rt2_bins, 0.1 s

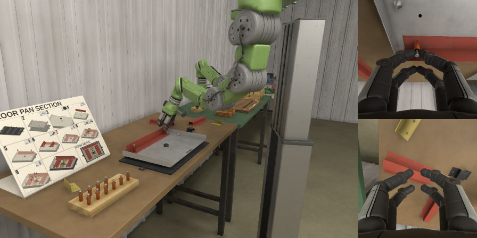R 284 -551 970, 0 0 -100, 6 100 0, 12, tips 18 -14 147, 18 14 146, -18 14 147, -18 -14 147. L 466 -214 927, 40 -14 -91, 34 94 1, 4, tips 19 9 147, 18 -11 147, -18 -7 146, -18 6 146. Base. Camera 212 1151 1352, 12 -96 -27, -99 -13 2

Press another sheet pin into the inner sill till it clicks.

0 128 128 128 128 128 128 230 128 128 128 128 128 128 128 128 128 128 128 128 128 129 126 128 128 128 255 128 127 128 128 129 128 128 128 128 128 127 127 128 128 128
